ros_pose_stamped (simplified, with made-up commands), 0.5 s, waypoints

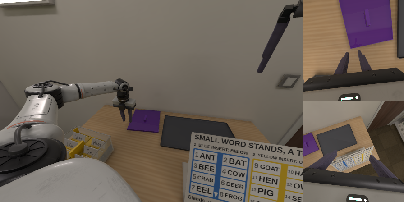R 562 36 521, 41 6 -91, 14 -99 0, 128. L 393 617 110, 7 9 -99, 61 -79 -3, 36. Base. Camera 129 68 589, 57 66 -50, 75 -66 0
right_pose: {position: {x: 0.5617, y: 0.0355, z: 0.5209}, orientation: {x: -0.975, y: -0.068, z: -0.209, w: 0.014}}
right_gripper: {position: 0.1280}
left_pose: {position: {x: 0.3932, y: 0.6171, z: 0.1097}, orientation: {x: -0.945, y: -0.321, z: -0.050, w: 0.032}}
left_gripper: {position: 0.0357}
base: {forward: 0.0000, left: 0.0000, turn_left: 0.000}

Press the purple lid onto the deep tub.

right_pose: {position: {x: 0.5617, y: 0.0355, z: 0.5208}, orientation: {x: -0.976, y: -0.068, z: -0.208, w: 0.014}}
left_pose: {position: {x: 0.5463, y: 0.6239, z: 0.0792}, orientation: {x: -0.923, y: -0.351, z: -0.145, w: 0.056}}
base: {forward: 0.0000, left: -0.0001, turn_left: -0.001}
